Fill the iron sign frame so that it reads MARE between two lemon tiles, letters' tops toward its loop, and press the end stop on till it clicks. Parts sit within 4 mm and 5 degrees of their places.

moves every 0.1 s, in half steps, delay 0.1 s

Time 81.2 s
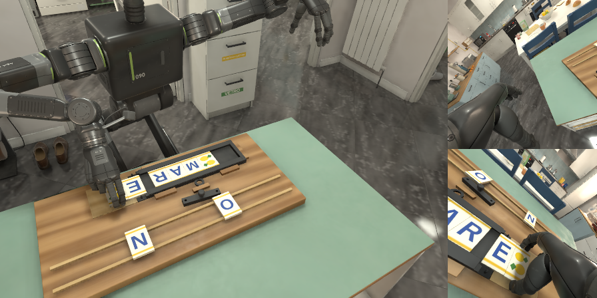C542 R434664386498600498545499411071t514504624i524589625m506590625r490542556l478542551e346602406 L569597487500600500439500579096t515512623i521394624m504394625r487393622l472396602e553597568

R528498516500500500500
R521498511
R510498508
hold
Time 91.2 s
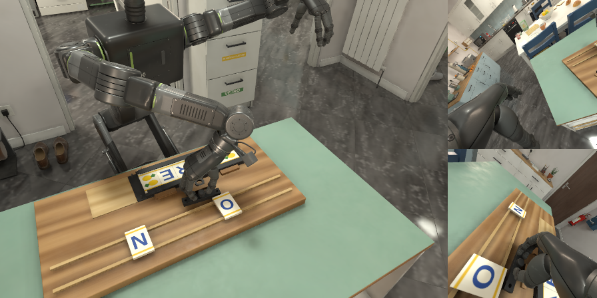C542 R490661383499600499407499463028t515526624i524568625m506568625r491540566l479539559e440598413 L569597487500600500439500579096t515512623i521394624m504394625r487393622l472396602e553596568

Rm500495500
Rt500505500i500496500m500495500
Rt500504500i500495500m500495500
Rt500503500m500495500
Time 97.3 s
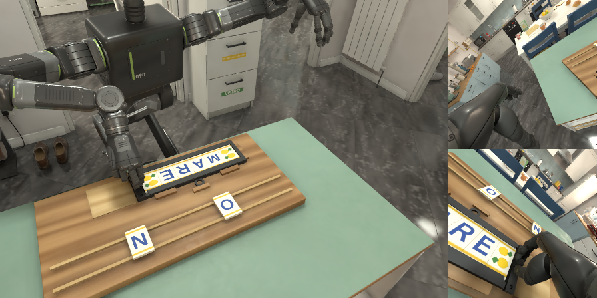C542 R445660392499600494543495410009t515532624i524555625m509557625r490543556l478541551e359594401 L569597488500600500439500579096t515512623i521394624m504394625r487393622l472396602e553597568

R500500498500500500500t503525490i498489495m497487494
R500500500
hold
R500500500500500500500
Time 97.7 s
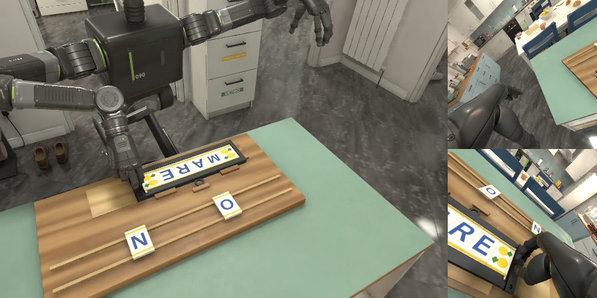C542 R445660392498600494543495410009t515532624i524555625m507557625r490543556l478541551e359595401 L569597487500600500439500579096t515512623i521394624m504394625r487393622l472396602e553597568

hold
hold
R500498502
R500496502
hold
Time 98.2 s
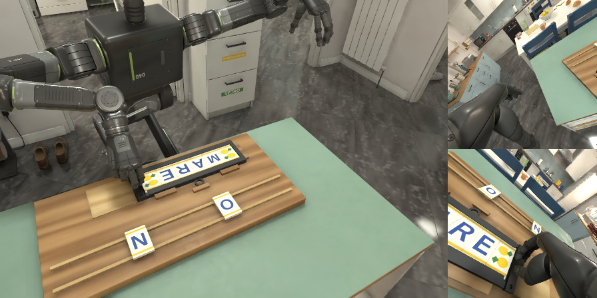C542 R445660392498600495543496410008t515533624i525555625m507557625r490543556l478541551e359594401 L569597487500600500439500579096t515512623i521394624m504394625r487393622l472396602e553597568

R500494502
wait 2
R500496502t501518494i497492497m499490496
R500498502t500506498i499497499m500497499
Rt500499500i500501500m500501500
Rt500499500
R500492500t500499500i500502500m500502500
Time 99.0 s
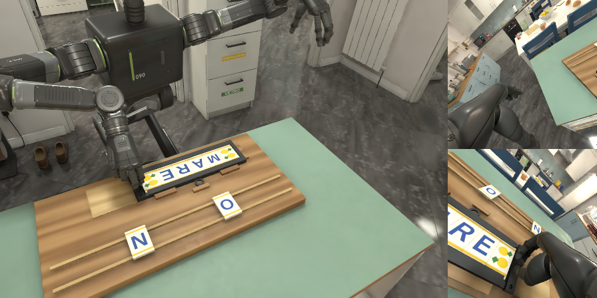C542 R445660392498600494543495410012t515531624i525557625m507559626r490543556l478541551e359594401 L569597487500600500439500579096t515512623i521394624m504394625r487393622l472396602e553597568

R498482500t500498500i500502500m500502500
R498464500t500495500i500507500m500507499r500499501l500499501
R496446501t500490500i500513500m500512499r500499502l501498503
R490428502t500486500i500517500m499515500r500498506l500498505
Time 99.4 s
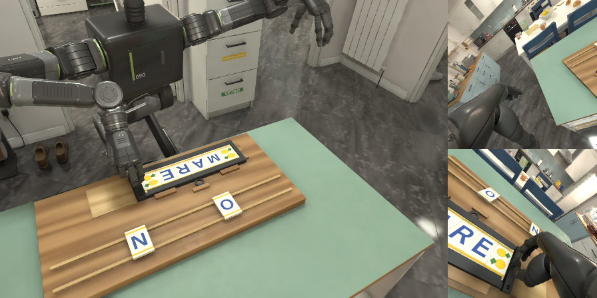C542 R445654392498600494543496410025t515526624i525564625m507566625r490542557l478540552e358593402 L569597487500600500439500579096t515512623i521394624m504394625r487393622l472396602e553597568

R482414502t500491500i499513500r500499504
R472408503r500497504l500500502e465478525
R466412504r500499505l500501503e461480528
R466424504
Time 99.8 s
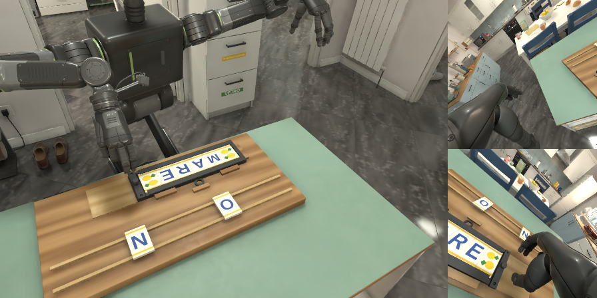C542 R440638392499600494543495410045t515517624i524577625m506576626r490539563l478539556e351589407 L569597487500600500439500579096t515512623i521394624m504394625r487393622l472396602e553596568

R472440503r500501503
R480456501l501500501
R488472501
R494486501
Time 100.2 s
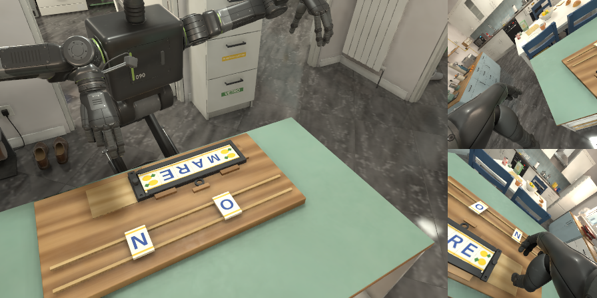C542 R436628393499600494543495410045t515516624i524577625m506576626r490540566l478540558e347588409 L569597487500600500439500579096t515512623i521394624m504394625r487393622l472396602e553597568

Rl500499501
hold
hold
hold
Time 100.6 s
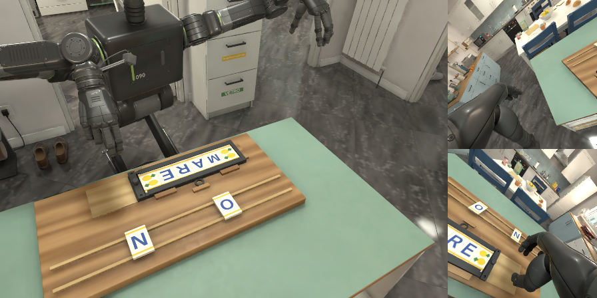C542 R436628393498600494543496410045t515516624i524577625m506576626r490540566l478539559e347588409 L569597487500600500439500579096t515512623i521394624m504394625r487393622l472396602e553597568

hold
R498498500
hold
hold
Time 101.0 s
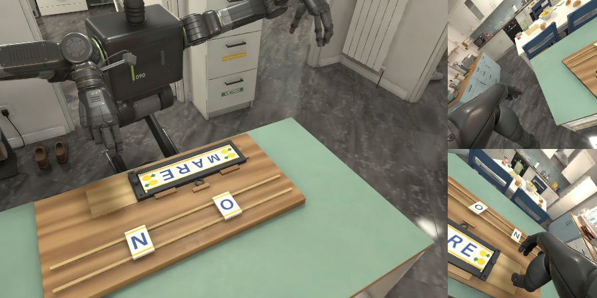C542 R436628393498600494543496410045t515516624i524577625m506576626r490540566l478539559e347588409 L569597487500600500439500579096t515512623i521394624m504394625r487393622l472396602e553597568

done
